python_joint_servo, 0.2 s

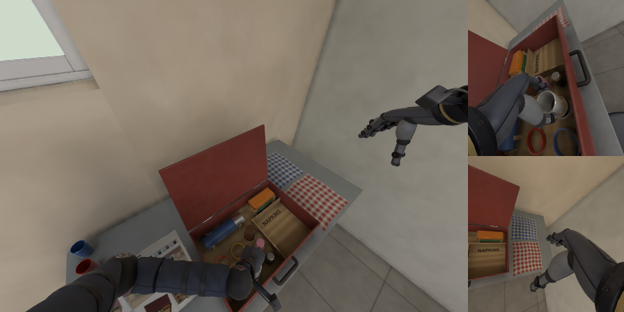R joints 39 71 2 116 75 -102 24, 449 -414 564, 0 0 -100, 100 0 0, 96, tips 15 -12 123, 21 106 124, 4 106 125, -13 107 122, -28 104 102. L joints 33 14 -97 104 -3 -70 67, 297 -93 102, 0 1 -100, -81 59 1, 47, tips 15 -15 124, 24 -77 125, 6 -77 125, -10 -42 56, -22 -41 51. Torso joints 909. Base. Head -3 42. Camera 134 -4 827, 75 -4 -67, -5 -100 0
right.servo_j([0.686, 1.242, 0.036, 2.027, 1.305, -1.780, 0.427])
right.gripper.move(0.096)
right.move_thumb(0.015, -0.012, 0.123)
right.move_index(0.021, 0.106, 0.124)
right.move_middle(0.004, 0.106, 0.125)
right.move_ring(-0.013, 0.107, 0.122)
right.move_little(-0.028, 0.104, 0.102)
left.servo_j([0.573, 0.246, -1.699, 1.820, -0.051, -1.221, 1.176])
left.gripper.move(0.047)
left.move_thumb(0.015, -0.015, 0.124)
left.move_index(0.024, -0.077, 0.125)
left.move_middle(0.006, -0.077, 0.125)
left.move_ring(-0.010, -0.042, 0.056)
left.move_little(-0.022, -0.041, 0.051)
torso.move(0.909)
base.move(0.000, 0.000, 0.000)
head.move(-0.048, 0.729)

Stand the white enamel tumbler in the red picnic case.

left.servo_j([0.562, 0.242, -1.708, 1.806, -0.081, -1.221, 1.183])
left.gripper.move(0.032)
left.move_thumb(0.016, -0.036, 0.120)
left.move_index(0.022, -0.066, 0.123)
left.move_middle(0.006, -0.066, 0.122)
left.move_ring(-0.011, -0.042, 0.056)
left.move_little(-0.021, -0.041, 0.051)
